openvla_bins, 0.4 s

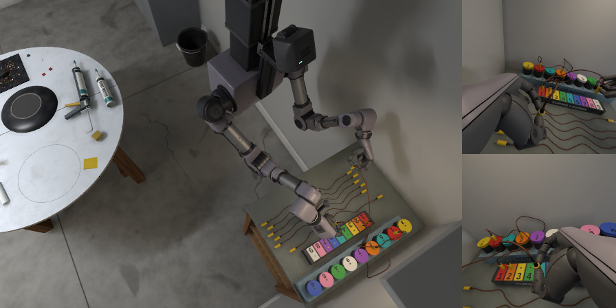R 436 289 1167, 65 -4 76, 34 91 -24, 0, tips 15 36 109, 22 56 110, 5 45 63, -12 43 56, -28 40 51. L 534 60 1230, -50 74 46, -78 -61 13, 0, tips 15 -35 109, 22 -56 110, 5 -45 62, -12 -43 56, -28 -41 50. Base. Camera 1367, -1 -38 -92

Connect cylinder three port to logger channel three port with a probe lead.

181 158 156 129 133 140 0 128 128 128 128 127 127 128 128 128 128 128 128 128 128 128 128 128 128 128 128 128 0 128 128 128 128 128 128 128 128 128 128 128 128 128 128 128 128 128 128
